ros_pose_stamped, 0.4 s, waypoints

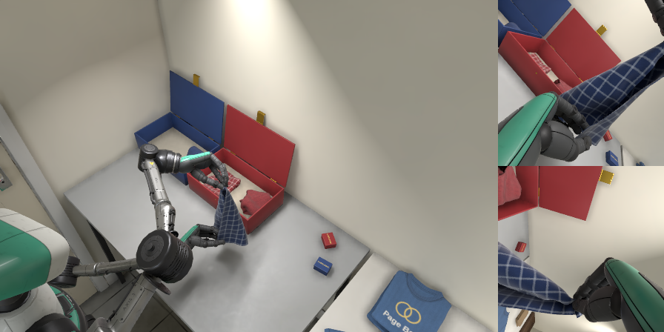R 609 -61 363, 8 -93 -37, 100 9 0, 0, tips 13 41 125, 17 52 126, 4 48 126, -12 47 122, -27 49 109. L 558 -89 169, 64 -75 -18, -74 -66 11, 8, tips 15 -35 125, 21 -57 126, 4 -60 125, -13 -58 122, -28 -59 109. Base. Camera 136 -615 1205, 50 47 -73, 68 -73 -1
right_pose: {position: {x: 0.6091, y: -0.0608, z: 0.3631}, orientation: {x: 0.560, y: 0.609, z: -0.378, w: 0.415}}
right_gripper: {position: 0.0000}
right_thumb: {thumb_x: 0.0131, thumb_y: 0.0406, thumb_z: 0.1248}
right_index: {index_x: 0.0173, index_y: 0.0517, index_z: 0.1258}
right_middle: {middle_x: 0.0037, middle_y: 0.0476, middle_z: 0.1256}
right_ring: {ring_x: -0.0125, ring_y: 0.0472, ring_z: 0.1220}
right_little: {little_x: -0.0271, little_y: 0.0486, little_z: 0.1087}
left_pose: {position: {x: 0.5578, y: -0.0888, z: 0.1689}, orientation: {x: 0.715, y: -0.281, z: 0.564, w: 0.302}}
left_gripper: {position: 0.0079}
left_thumb: {thumb_x: 0.0153, thumb_y: -0.0355, thumb_z: 0.1246}
left_index: {index_x: 0.0211, index_y: -0.0570, index_z: 0.1258}
left_middle: {middle_x: 0.0041, middle_y: -0.0598, middle_z: 0.1251}
left_ring: {ring_x: -0.0126, ring_y: -0.0582, ring_z: 0.1217}
left_little: {little_x: -0.0279, little_y: -0.0591, little_z: 0.1094}
base: {forward: 0.0000, left: 0.0000, turn_left: 0.000}

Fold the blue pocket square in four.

right_pose: {position: {x: 0.6087, y: -0.0617, z: 0.3630}, orientation: {x: 0.558, y: 0.610, z: -0.377, w: 0.416}}
right_thumb: {thumb_x: 0.0179, thumb_y: 0.0661, thumb_z: 0.1141}
right_index: {index_x: 0.0198, index_y: 0.0357, index_z: 0.1199}
right_middle: {middle_x: 0.0048, middle_y: 0.0410, middle_z: 0.1223}
right_ring: {ring_x: -0.0124, ring_y: 0.0479, ring_z: 0.1219}
right_little: {little_x: -0.0271, little_y: 0.0485, little_z: 0.1088}
left_pose: {position: {x: 0.5587, y: -0.0883, z: 0.1695}, orientation: {x: 0.715, y: -0.281, z: 0.564, w: 0.302}}
left_gripper: {position: 0.0000}
left_thumb: {thumb_x: 0.0153, thumb_y: -0.0436, thumb_z: 0.1247}
left_index: {index_x: 0.0211, index_y: -0.0465, index_z: 0.1242}
left_middle: {middle_x: 0.0041, middle_y: -0.0515, middle_z: 0.1252}
left_ring: {ring_x: -0.0127, ring_y: -0.0490, ring_z: 0.1218}
left_little: {little_x: -0.0270, little_y: -0.0492, little_z: 0.1095}
base: {forward: -0.0002, left: 0.0002, turn_left: -0.001}
